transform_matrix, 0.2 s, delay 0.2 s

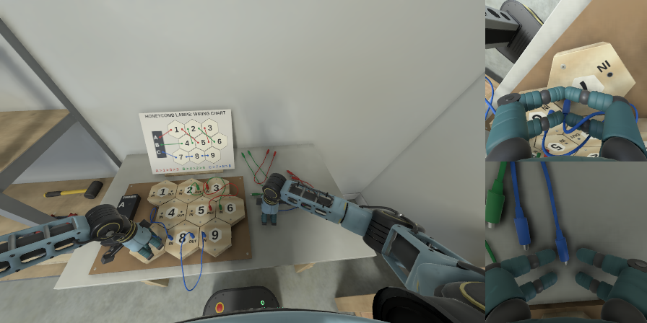R 423 -137 -7, 1 2 -100, -99 12 0, 24, tips 17 -20 109, 19 20 109, -19 20 109, -19 -20 109. L 322 291 53, 3 -15 -99, 69 71 -9, 0, tips 19 4 110, 19 -7 110, -19 -10 108, -19 7 104. Base. Head -5 48. Camera 129 -6 673, 67 -6 -74, -9 -100 0
right matrix: -0.118 -0.993 0.006 0.423 -0.993 0.118 0.017 -0.137 -0.018 -0.004 -1.000 -0.007; gripper: 0.024; thumb: 0.017 -0.020 0.109; index: 0.019 0.020 0.109; middle: -0.019 0.020 0.109; ring: -0.019 -0.020 0.109
left matrix: -0.720 0.694 0.026 0.322 0.684 0.714 -0.150 0.291 -0.122 -0.090 -0.988 0.053; gripper: 0.000; thumb: 0.019 0.004 0.110; index: 0.019 -0.007 0.110; middle: -0.019 -0.010 0.108; ring: -0.019 0.007 0.104
base: 0.000 0.000 0.000
head: -0.087 0.837

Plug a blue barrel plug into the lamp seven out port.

right matrix: -0.117 -0.993 0.003 0.424 -0.993 0.117 0.021 -0.137 -0.021 0.000 -1.000 -0.010; gripper: 0.028; thumb: 0.018 -0.022 0.111; index: 0.019 0.022 0.110; ring: -0.019 -0.020 0.108
left matrix: -0.720 0.693 0.017 0.323 0.684 0.715 -0.145 0.292 -0.113 -0.093 -0.989 0.057; thumb: 0.019 -0.002 0.105; index: 0.019 0.003 0.103; middle: -0.019 -0.003 0.105; ring: -0.019 0.002 0.105
